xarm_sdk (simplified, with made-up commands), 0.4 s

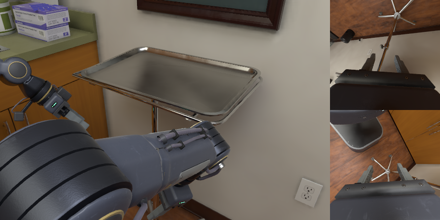R 413 -200 781, -12 52 -84, 48 78 41, 70. L 492 113 826, 46 -43 -77, 43 87 -23, 55. Camera 87 -476 1269, 70 49 -51, 58 -82 0
right.set_servo_cartesian([412.7, -200.0, 781.5, 153.8, -20.0, 158.1])
right.set_gripper_position(541)
left.set_servo_cartesian([492.2, 112.9, 826.3, -163.7, 36.3, 163.4])
left.set_gripper_position(428)

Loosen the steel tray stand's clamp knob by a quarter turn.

right.set_servo_cartesian([451.5, -173.2, 700.6, 145.1, -29.3, 152.1])
left.set_servo_cartesian([523.9, 91.1, 774.0, -159.2, 51.2, 158.7])
